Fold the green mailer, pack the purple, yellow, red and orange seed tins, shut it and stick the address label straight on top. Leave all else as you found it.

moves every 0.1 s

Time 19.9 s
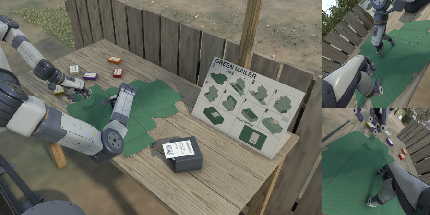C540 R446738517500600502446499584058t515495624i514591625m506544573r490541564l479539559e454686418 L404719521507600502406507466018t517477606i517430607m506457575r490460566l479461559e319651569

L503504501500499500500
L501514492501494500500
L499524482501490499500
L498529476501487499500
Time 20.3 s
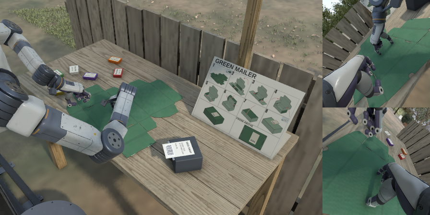C540 R446738517500600502446499584058t515495624i514591625m506544573r490541564l479539559e454686418 L403724517508600504409508459018t517477606i517430607m506457575r490460566l479461559e323658566

L498530475501486499500
L498529475501487498500e521539478
L499529477501488498500e518535477
L501528487501492499500e512525481
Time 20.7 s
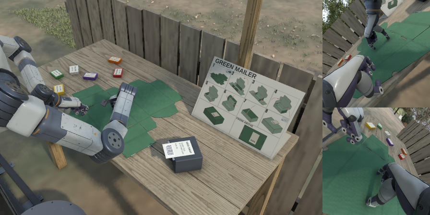C540 R446738517500600502446499584058t515495624i514591625m506544573r490541564l479539559e454686418 L401736506510599507419512443018t517477606i517430607m506457575r490460566l479461559e331674557

L504525497
L507516504
L508507506
L509503508
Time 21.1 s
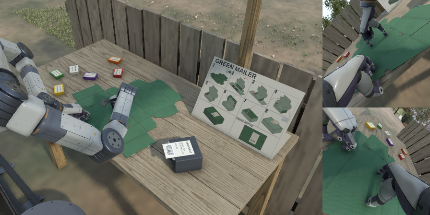C540 R446738517500600502446499584058t515495624i514591625m506544573r490541564l479539559e454686418 L402742505510599508421513440018t517477606i517430607m506457575r490460566l479461559e333678554

L510503509
L510503510t500500501
L512502511500499500500
L512497512t500498500
